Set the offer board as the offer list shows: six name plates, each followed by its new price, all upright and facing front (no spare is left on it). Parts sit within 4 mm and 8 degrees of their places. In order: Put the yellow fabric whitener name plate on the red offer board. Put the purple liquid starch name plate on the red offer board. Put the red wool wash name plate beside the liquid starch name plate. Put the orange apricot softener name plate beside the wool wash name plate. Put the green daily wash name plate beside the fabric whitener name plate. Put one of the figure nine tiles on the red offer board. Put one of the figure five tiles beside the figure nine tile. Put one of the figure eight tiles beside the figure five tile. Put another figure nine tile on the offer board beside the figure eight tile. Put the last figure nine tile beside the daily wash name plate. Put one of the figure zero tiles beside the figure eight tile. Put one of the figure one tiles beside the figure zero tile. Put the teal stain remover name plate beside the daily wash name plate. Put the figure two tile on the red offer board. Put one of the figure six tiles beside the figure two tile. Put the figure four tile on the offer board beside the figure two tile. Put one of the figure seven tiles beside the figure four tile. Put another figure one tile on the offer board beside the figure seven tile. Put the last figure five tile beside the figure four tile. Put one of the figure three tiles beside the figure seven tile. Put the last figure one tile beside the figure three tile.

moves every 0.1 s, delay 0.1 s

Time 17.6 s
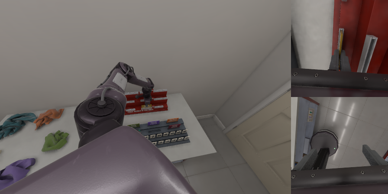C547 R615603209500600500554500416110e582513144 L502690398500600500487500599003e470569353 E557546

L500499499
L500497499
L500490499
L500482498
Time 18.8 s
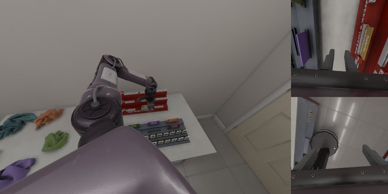C547 R615603209500600500554500416110e582513144 L509677378500600500487500599024e457559352 E557546

L512496458
L510497463
L507500472499499500500
L505503480
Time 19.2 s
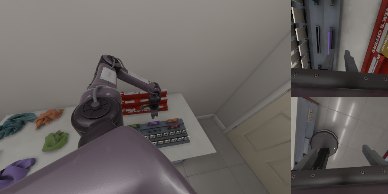C547 R615603209500600500554500416110e582513145 L515676357500600501486499599024e456560352 E557546

L503505488
L501505495
hold
hold
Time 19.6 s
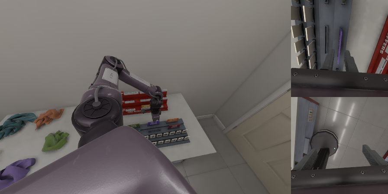C547 R615603209500600500554500416110e582513145 L516678352500600500485500599024e458561353 E557546

hold
hold
L501512499
L502525500
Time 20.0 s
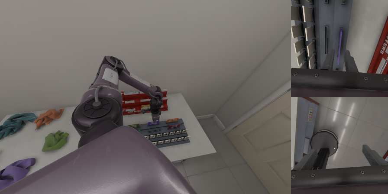C547 R615603209500600500554500416110e582513144 L516678352500600500485500599024e459561353 E557546

L502524500
L501517500
L499509499
hold
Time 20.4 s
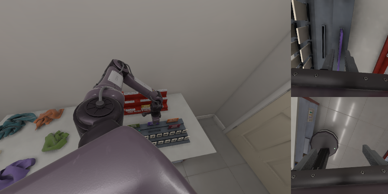C547 R615603209500600500554500416110e582513144 L517689352499600499485500599024e464565353 E557546

hold
hold
hold
hold
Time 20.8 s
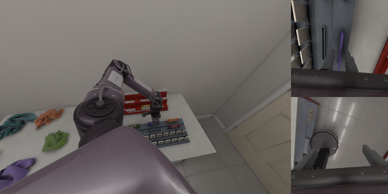C547 R615603209500600500554500416110e582513144 L517689352500600500485500599024e464566353 E557546

L500499500
L500499501
hold
hold
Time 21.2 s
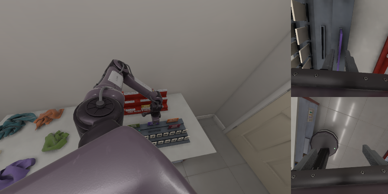C547 R615603209500600500554500416110e582513144 L517689352500600500485500599024e464566353 E557546

hold
L499500499500500500476
Le505498501
hold
L500499499
